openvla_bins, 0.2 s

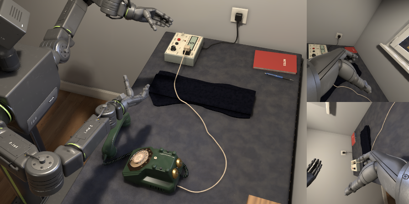R -63 -73 1254, 5 -86 51, 81 34 48, 81, tips 13 -11 103, 17 88 105, 3 90 105, -10 90 103, -23 86 87. L 35 -287 1246, 71 67 -20, -61 44 -66, 81, tips 13 10 103, 18 -89 104, 3 -89 105, -11 -90 102, -24 -88 86. Camera 1099, -4 -71 -70

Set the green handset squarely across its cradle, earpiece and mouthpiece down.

156 146 130 148 116 202 255 128 128 128 128 128 128 128 128 128 128 128 128 128 128 128 128 128 128 128 128 128 255 128 128 128 128 128 128 128 128 128 128 128 128 128 128 128
